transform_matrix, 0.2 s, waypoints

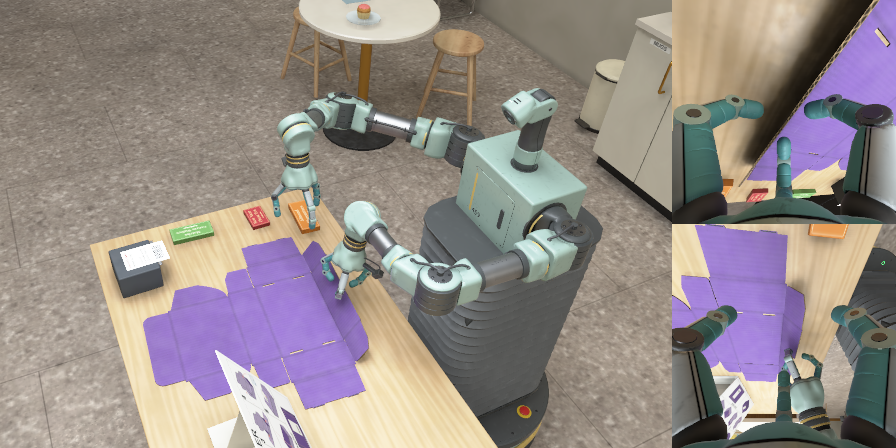R 526 -250 971, 0 17 -98, -87 49 9, 115, tips 0 -65 147, 57 33 147, -57 33 146. L 497 -63 849, 20 -2 -98, 56 82 10, 50, tips 0 33 133, 29 -16 134, -28 -17 133. Base. Camera 1067 968 2127, -35 -66 -67, -90 44 4
right matrix: -0.498 -0.867 0.000 0.526 -0.854 0.490 0.173 -0.250 -0.150 0.086 -0.985 0.971; gripper: 0.115; thumb: 0.000 -0.065 0.147; index: 0.057 0.033 0.147; middle: -0.057 0.033 0.146
left matrix: -0.800 0.564 0.204 0.497 0.573 0.819 -0.016 -0.063 -0.176 0.104 -0.979 0.849; gripper: 0.050; thumb: 0.000 0.033 0.133; index: 0.029 -0.016 0.134; middle: -0.028 -0.017 0.133
base: 0.000 0.000 0.000

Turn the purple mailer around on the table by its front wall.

right matrix: -0.497 -0.868 0.001 0.525 -0.854 0.490 0.173 -0.252 -0.151 0.086 -0.985 0.971; index: 0.057 0.033 0.146
left matrix: -0.798 0.565 0.209 0.504 0.575 0.818 -0.017 -0.064 -0.180 0.107 -0.978 0.839; thumb: 0.000 0.033 0.134; index: 0.029 -0.016 0.133; middle: -0.029 -0.017 0.133
